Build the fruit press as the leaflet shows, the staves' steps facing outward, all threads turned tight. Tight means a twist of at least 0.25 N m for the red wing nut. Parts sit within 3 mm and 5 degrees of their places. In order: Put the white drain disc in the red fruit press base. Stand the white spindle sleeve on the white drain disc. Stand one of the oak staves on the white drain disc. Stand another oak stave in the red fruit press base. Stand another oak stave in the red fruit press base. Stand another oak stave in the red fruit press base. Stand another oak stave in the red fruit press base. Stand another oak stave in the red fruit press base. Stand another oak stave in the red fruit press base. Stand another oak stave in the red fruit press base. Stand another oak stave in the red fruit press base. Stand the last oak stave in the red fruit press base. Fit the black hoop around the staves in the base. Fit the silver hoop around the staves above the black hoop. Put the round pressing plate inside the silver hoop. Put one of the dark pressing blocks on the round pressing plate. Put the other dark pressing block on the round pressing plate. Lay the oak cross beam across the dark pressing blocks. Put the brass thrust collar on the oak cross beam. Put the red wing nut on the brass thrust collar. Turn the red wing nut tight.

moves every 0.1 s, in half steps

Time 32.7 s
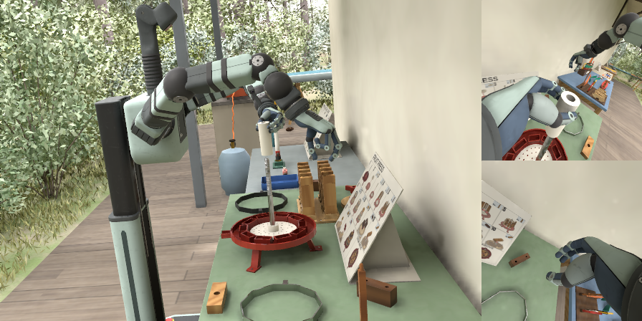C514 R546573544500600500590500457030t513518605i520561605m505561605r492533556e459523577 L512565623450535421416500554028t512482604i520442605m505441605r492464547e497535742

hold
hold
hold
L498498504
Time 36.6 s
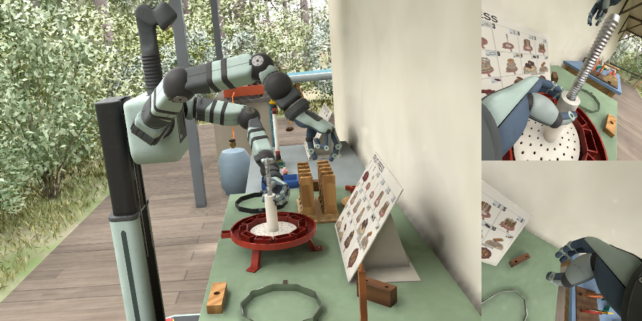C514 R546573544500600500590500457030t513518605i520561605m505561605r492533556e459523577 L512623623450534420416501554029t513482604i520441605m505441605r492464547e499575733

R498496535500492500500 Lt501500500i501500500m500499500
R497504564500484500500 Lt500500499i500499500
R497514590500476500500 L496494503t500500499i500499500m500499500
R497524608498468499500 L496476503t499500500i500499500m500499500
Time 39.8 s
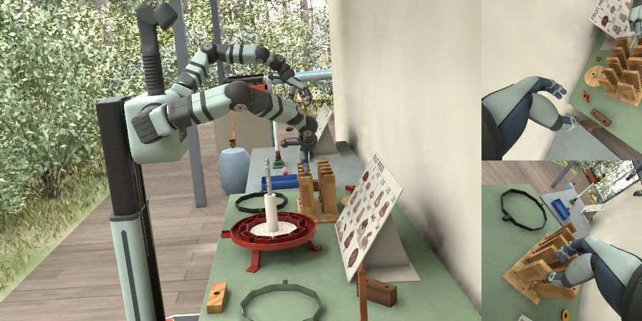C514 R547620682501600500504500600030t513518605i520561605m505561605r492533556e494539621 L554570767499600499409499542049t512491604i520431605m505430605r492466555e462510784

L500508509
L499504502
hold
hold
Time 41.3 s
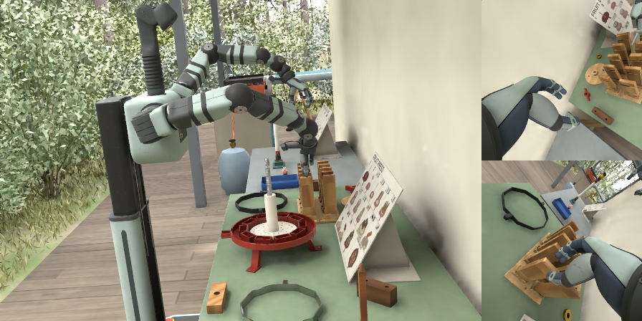C514 R546623682500600500505500600027t513520605i520559605m505559605r492533556e495542621 L554571768499600500409499542049t512491604i520431605m505430605r492466555e463510784

R498536499t500505500i500496500m500495500e508538506
R498520499t500504500i500496500m500495500e504524504
Rt500504500i500496500m500495500e502508505
Rt500505500i500496500m500495500
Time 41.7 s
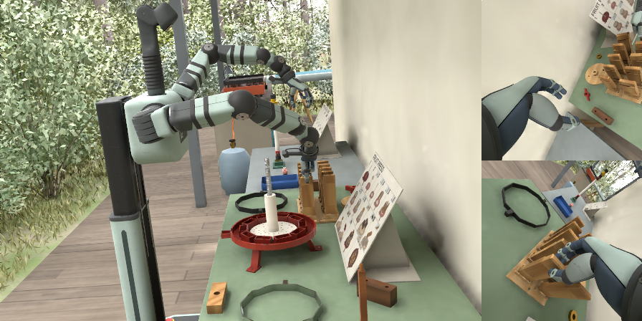C514 R547628682499600500505500600015t513525605i520554605m505553605r492533556e495546622 L554571767499600500409499542049t512491604i520431605m505430605r492466555e462510784

Rt500505500i500496500m500495500
Rt500505500i500495500m500495500
Rt500500499i500495500m500499499
Rt500500499i500495500m500500499
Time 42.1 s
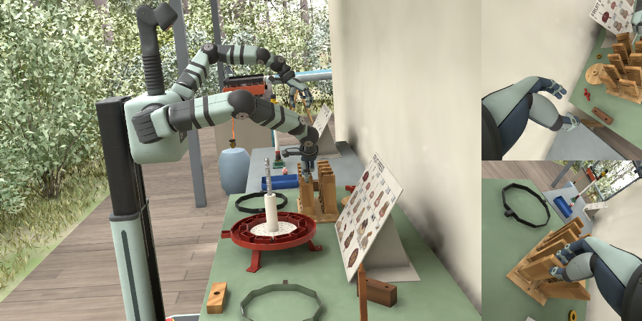C514 R547628682499600500505500600009t513527605i520549606m505549606r492533556e495546622 L554571768499600500409499542049t512491604i520431605m505430605r492466555e462510784

Rt500507498i499499499m500496498
Rt501515496i499497498m500493498r500500498
Rt502521493i498495497m500491496
Ri499492497m499491496r500500497
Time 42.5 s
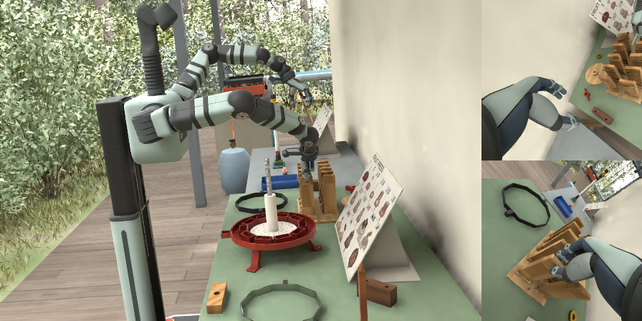C514 R547628682499600500505500600007t513529604i520549605m505549606r492533555e495546622 L554571768499600500409499542049t512491604i520431605m505430605r492466555e462510784

Rm499490495
R496496498r500500498
R496480498i498492497r500500498
R496458498500498500500
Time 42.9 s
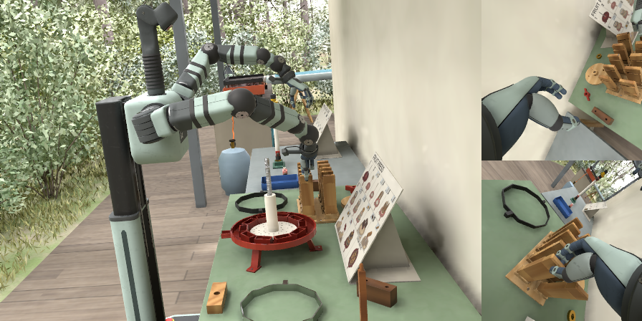C514 R547626682499600500505500600007t513529604i520549605m505549605r492533551e495545621 L554571768499600500409499542049t512491604i520431605m505430605r492466555e462510784

R493432496499494502500r500500498
R486412493496490503500 L496498498
R462412483494480504500r500500498
R434428471490470506500
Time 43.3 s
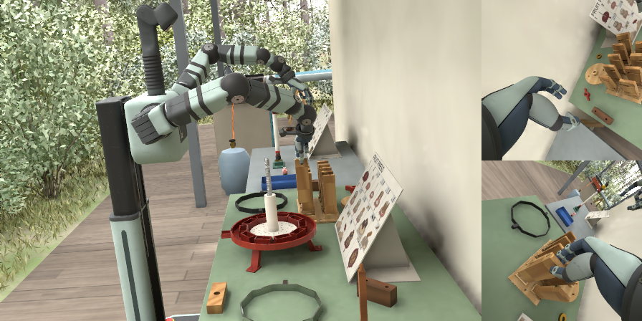C514 R541609679497600496493504600007t513529604i520549605m505549605r492533549e492533620 L554571768499600500409499542049t512491604i520431605m505430605r492466555e462510784

R411452460487462507500
R395474452483456507500r500501499e470446480
R387484448481450506500e468446488
R385486449481448506500
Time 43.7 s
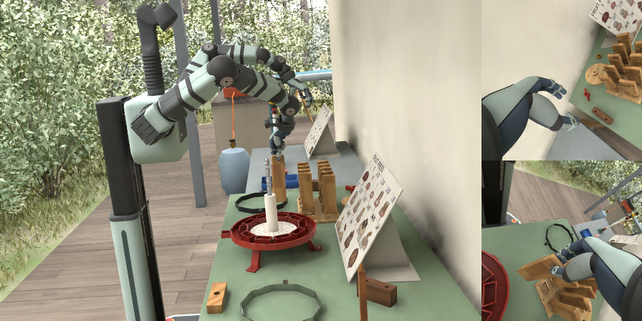C514 R519603669497599483460514591007t513529604i520549605m505549605r492534548e485520616 L554571767499600500409499542049t512491604i520431605m505430605r492466555e463510784

R384486451480448504500
R384488451479450501500t501517494r500501499
R386490450482454500500
R393492451485460499500
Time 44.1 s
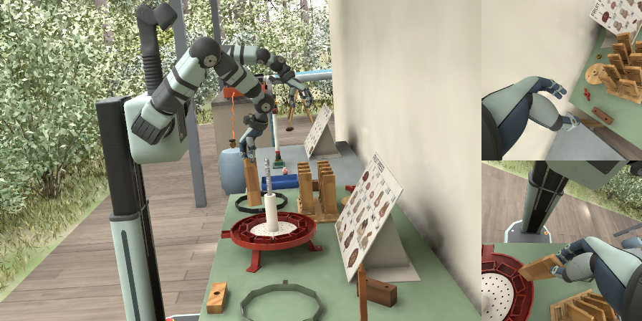C514 R495600658505595470431525568007t513529605i520549605m505548605r492535547e474505617 L554571768499600500409499542049t512491604i520431605m505430605r492466555e463510784

R413500459487470498500e464468500
R440510468491482500500
R477522475496490500500
R508530479
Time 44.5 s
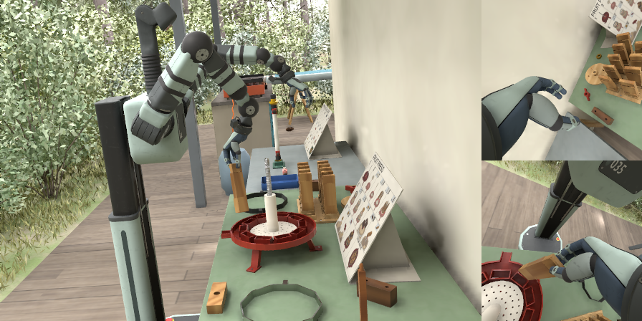C514 R486603652510594466424529558007t513529605i520549605m505548605r492535547e469501616 L554571767499600500409499542049t512491604i520431605m505430605r492466555e463510784

R516526486
R512516490
R504506493500500500500
hold
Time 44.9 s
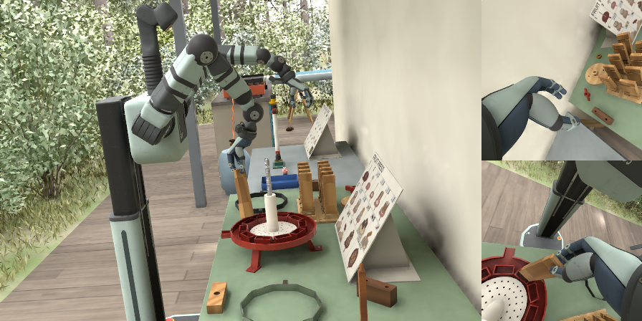C514 R488606650510594466424529558007t513529605i520549605m505548605r492535547e472503617 L554571768499600500409499542049t512491604i520431605m505430605r492466555e463510784

hold
hold
hold
hold
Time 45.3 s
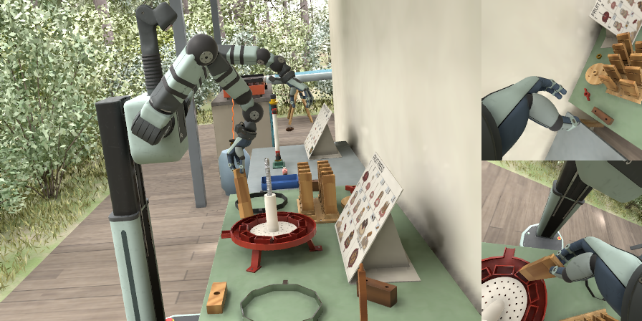C514 R488606650510594466424529558007t513529605i520549605m505548605r492535547e472503617 L554571768499600500409499542049t512491604i520431605m505430605r492466555e463510784

hold
R499502488498494499500
R502504479496488498500
R502504483496490498500
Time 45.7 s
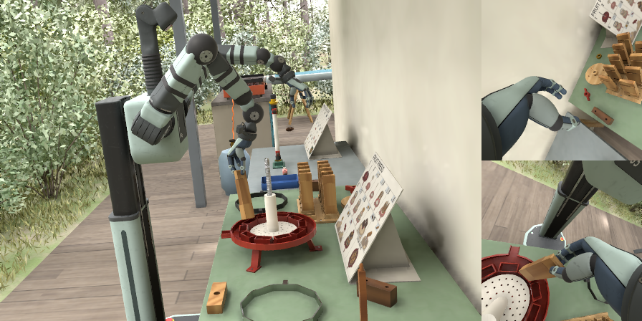C514 R489607647512593465421530553007t513529605i520549605m505548605r492535547e471503618 L554571768499600500409499542049t512491604i520431605m505430605r492466555e463510784

R501506494
R497508501
R497508505
R496506512
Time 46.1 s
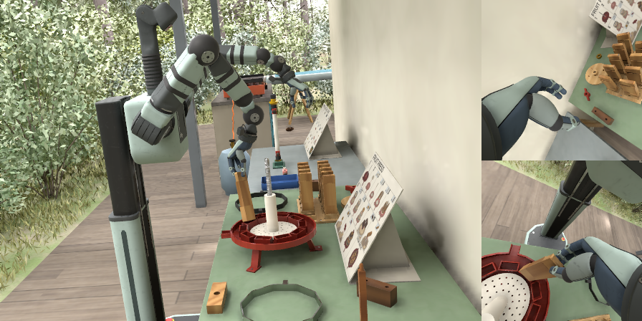C514 R489609648512593465421530552007t513529605i520549605m505548605r492535547e473503620 L554571768499600500409499542049t512491604i520431605m505430605r492466555e463510784

R498502517
R506500510504500506500
R517500497508502515500
R526498479515502519500
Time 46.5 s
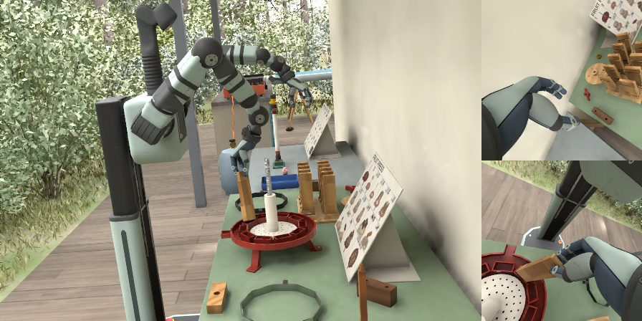C514 R492609650505595469419523554007t513529605i520549605m505548605r492535547e475506620 L554571768499600500409499542049t512491604i520431605m505430605r492466555e463510784

R530496468522500518500
R519500458526500511500
R505504453528502503500
R495508453526502497500
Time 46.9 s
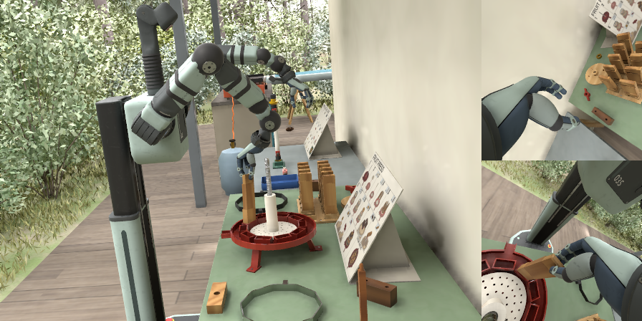C514 R495610641499599488419506558007t513529605i520549605m505548605r492535547e475510610 L554571767499600500409499542049t512491604i520431605m505430605r492466555e463510784

R489514459522500496500t500517494i499493498m499490495r500501500
R491516473513500496500
R493516487
hold
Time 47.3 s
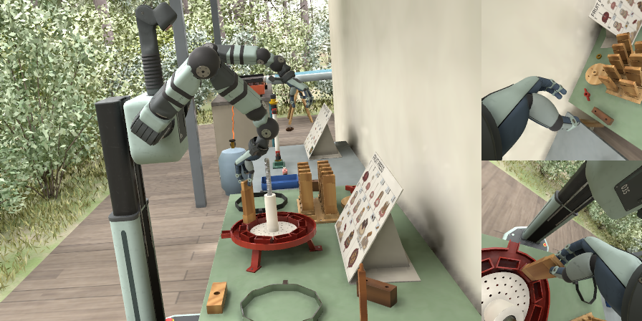C514 R494613637501600496419503558007t513529605i520549605m505548605r492536547e473512603 L554571767499600500409499542049t512491604i520431605m505430605r492466555e463510784

hold
hold
hold
Rt500513495i499495498m500493497 L495498484500504500500t500497500i500502500m500502500
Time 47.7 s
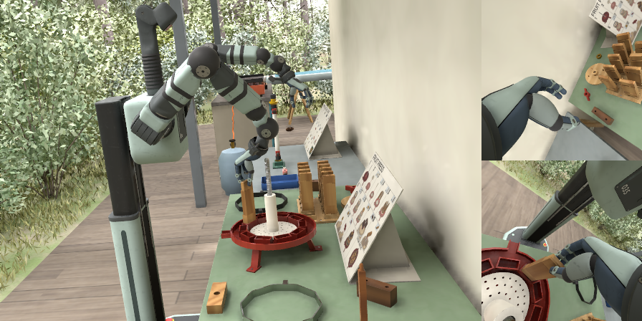C514 R494613637501600496419503558007t513529605i520549605m505548605r492536547e473512603 L554571767499600500410499543048t512491604i520431605m505430605r492466555e463510784

R498498499t500505499i500498499m500497499 L495500466500510500500t500494500i500505500m500505500
R498480499t500499500i500501500m500501500 L492516440501522498500
R499456497500502500500 L486536417500536500500t500495500i500505500m500505500
R498426495500516500500i500501500m500501500e456476471 L484550402500550500500t500496500i500505500m500505500
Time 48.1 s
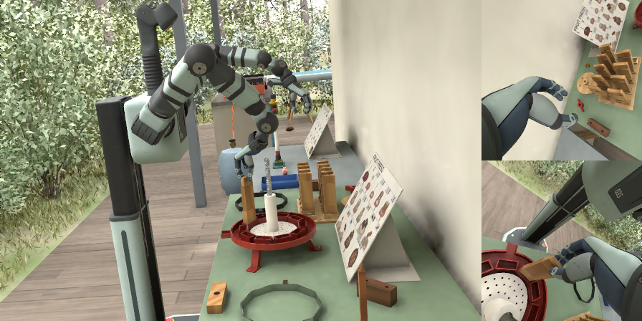C514 R494607636501600496420503560010t513527605i520550605m505550605r492536547e471509602 L553577753499600501420499561037t512485604i520437605m505436605r492466555e465511782

R499402493500532500500t500500499i500501500m500501500 L483556400498560499500t500496500m500504500
R505386480502546501500t500497500i500503500m500503500r500499502 L482562402498564499500t500496500i499502500m500502500
R513386469502556501500t500494500i500507500m500507500r500499504 L485566410498564499500t500501500m500501500
R525408450502562501500t500491500i500510500m500510500r500499504 L488574418498562499500t501500500i500501500m500501500
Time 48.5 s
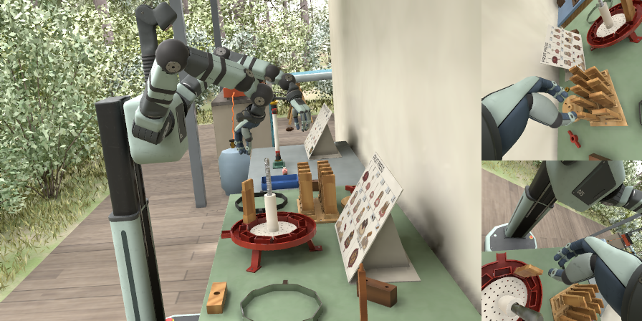C514 R497583632500600497447503585018t513524605i520555605m505554605r492535550e454505590 L550591733500600500457500590031t512483604i519439605m505439605r492466555e476516777

R537434431502564501500i500507500r500499505 L490584426498562499500t501493499i500504499m500504499r500500499
R544462421502564501500r500499504 L492594440498558499500t500500501i501500500m500501500r500501500
R546482418502562501500r500499503 L493598456500550500500t500501500i500499500m500499500
R543492419500562500500r500499502 L493582474500536500500r500500501
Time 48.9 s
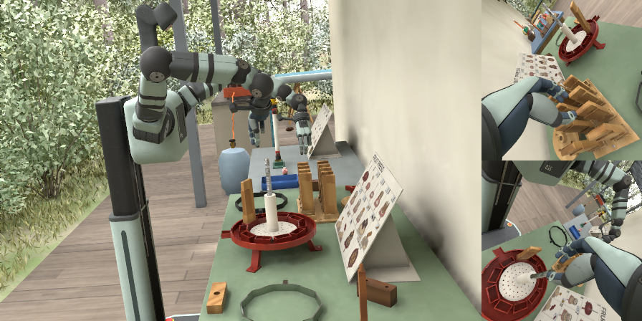C514 R507576614498600499492501600029t513518604i520560605m505560605r492534554e444509581 L549611720500600500497500600029t513482604i520440605m505440605r492467555e489528767

R542492420499564497500 L495560488498522499500t500501500i500499500
R541490422501564498500r500500501e488530471 L495536497498510499500
R540490424500562500500e494528477 L496522503
R540492424500562500500 L498510504
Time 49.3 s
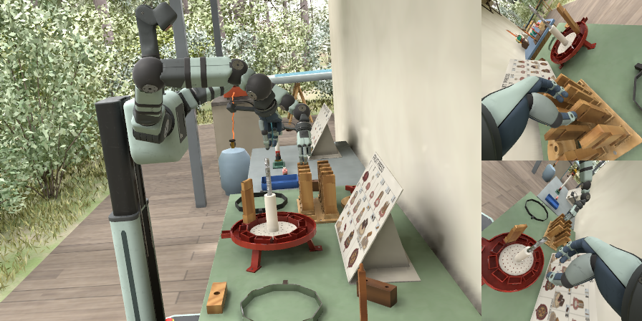C514 R515575599497600500534501594030t513518604i520560605m505561605r492534556e440515574 L548619720500600499504501600030t513482604i520440605m505439605r492466556e493535764

R543492423499562497500 L499502502500500500500
R544492421499564497500
R542490420500564500500
R543490419500562500500
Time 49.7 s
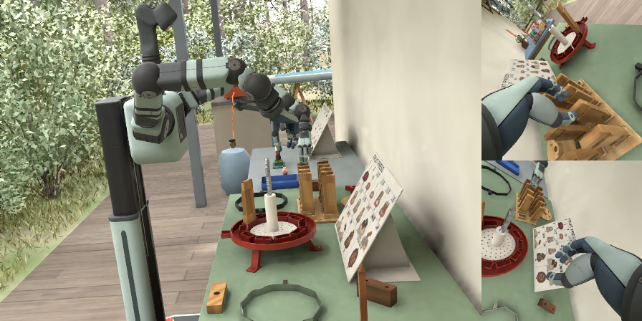C514 R526573579498600501578501563030t513518604i520560605m505561605r492534556e440518572 L548619719500600499504501600030t513482604i520440605m505439605r492466556e493535764

R547490416499562497500
R552490410499564497500
R554490406498562499500
R552492405498556499500
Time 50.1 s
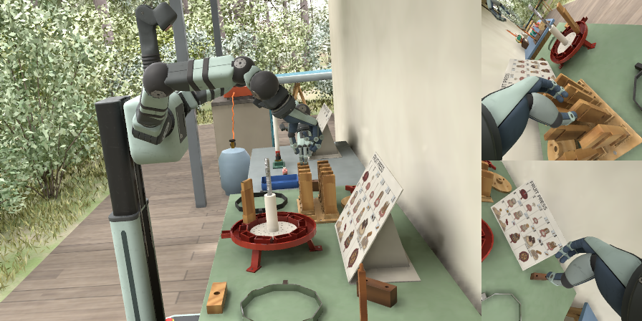C514 R538571558499600501598500521030t513518604i520560605m505561605r492534556e446519574 L548619719500600499504501600030t513482604i520440605m505439605r492466556e493535764

R548496412498548499500
R539502432498534499500
R527508455498522499500
R513510478499512497500
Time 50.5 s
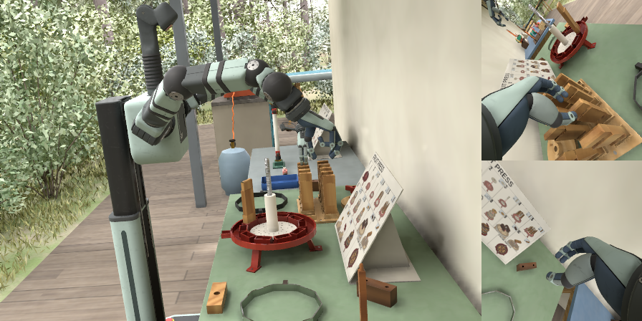C514 R546573545500600501600500498030t513518604i520560605m505561605r492534556e458522578 L549619719500600499504501600030t513482604i520440605m505439605r492466556e493535764

R502508492
R496504498500502500500
hold
hold
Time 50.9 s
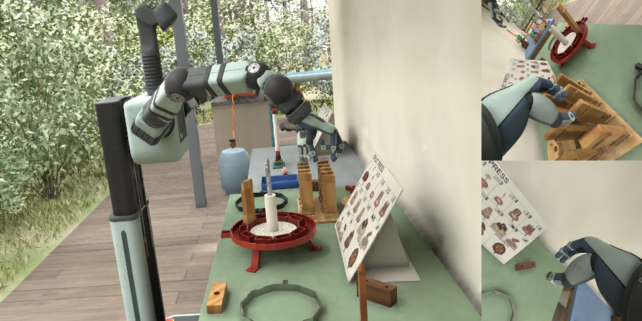C514 R546574544500600501600500496030t513518604i520560605m505561605r492534556e459523578 L548619720500600499504501600030t513482604i520440605m505439605r492466556e493535764

hold
hold
hold
R497498505 L496500503
R496496507 L497500505
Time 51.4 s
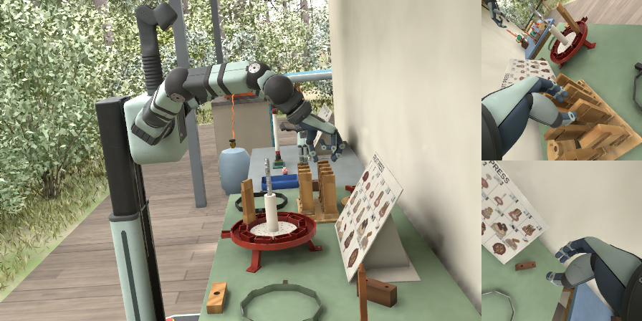C514 R546574544500600501600500496030t513518604i520560605m505561605r492534556e459523578 L548619720500600499504501600030t513482604i520440605m505439605r492466556e493535764

R496496507
hold
hold
L496514503t500499500
